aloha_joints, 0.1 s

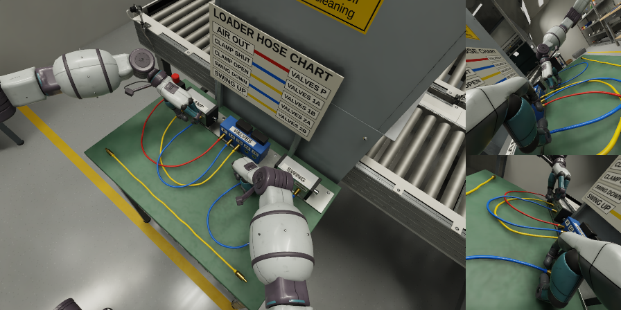R joints 96 40 -85 80 97 -48 -33, 822 -124 859, 0 0 -100, 43 90 0, 8, tips 24 38 133, 26 79 135, 9 54 93. L joints 92 41 -73 67 132 -57 -80, 857 156 938, 12 -38 -91, -11 91 -40, 8, tips 24 -38 133, 26 -79 135, 8 -54 93. Torso joints 471. Base. Camera 461 -324 1746, 42 29 -86, 65 -76 6
[1.608, 0.716, -1.278, 1.174, 2.300, -0.998, -1.392, 0.07, 0.024, -0.038, 0.133, 0.026, -0.079, 0.135, 0.008, -0.054, 0.093, 1.670, 0.697, -1.475, 1.391, 1.688, -0.841, -0.575, 0.07, 0.024, 0.038, 0.133, 0.026, 0.079, 0.135, 0.009, 0.054, 0.093, 0.471, 0.000, 0.000, 0.000]

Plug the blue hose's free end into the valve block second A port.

[1.608, 0.715, -1.278, 1.172, 2.300, -0.999, -1.393, 0.07, 0.024, -0.037, 0.133, 0.026, -0.079, 0.135, 0.008, -0.054, 0.093, 1.668, 0.696, -1.476, 1.389, 1.687, -0.840, -0.577, 0.07, 0.023, 0.037, 0.133, 0.026, 0.079, 0.135, 0.009, 0.054, 0.093, 0.471, 0.000, 0.000, 0.000]
